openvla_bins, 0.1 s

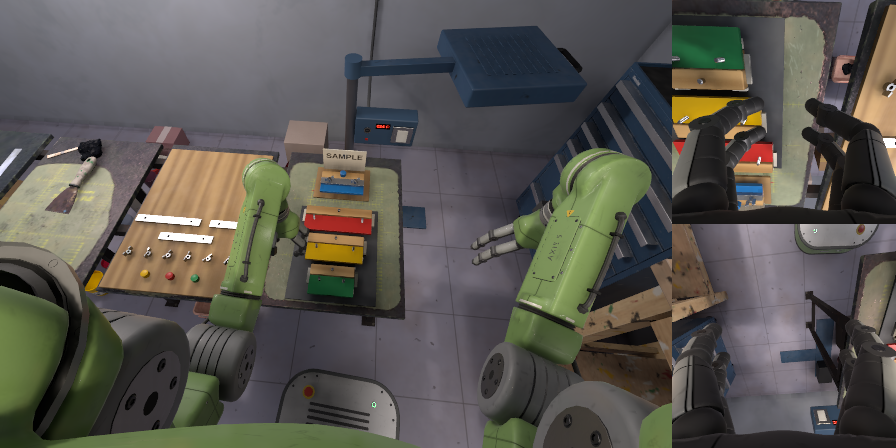R 374 73 634, 0 53 85, -99 -14 9, 126, tips 18 -74 147, 18 74 147, -18 74 147, -18 -74 147. L -128 55 770, 1 53 85, -100 -8 6, 43, tips 18 29 146, 18 -29 147, -18 -29 147, -18 29 146. Base. Camera 781, 0 -53 -85

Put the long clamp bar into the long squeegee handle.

128 128 128 128 128 128 255 128 128 128 128 128 128 128 128 128 128 128 128 110 123 131 128 118 112 86 128 128 128 128 128 128 128 128 128 128 128 128 128 128 128
